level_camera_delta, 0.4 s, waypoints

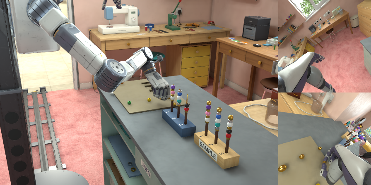R 101 563 1309, 0 100 0, 70 0 -71, 0, tips 18 35 106, 19 54 108, 7 44 64, -10 42 57, -22 41 52. L -164 206 1893, 0 100 0, -79 0 -61, 96, tips 15 12 123, 21 -106 124, 4 -106 125, -13 -107 122, -28 -104 102. Base. Camera 591, 0 37 93, 100 0 0

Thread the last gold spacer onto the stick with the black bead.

R502522500501503500500t500503499i500497498m500500501r500500500l501500500 L500500500 B500500500
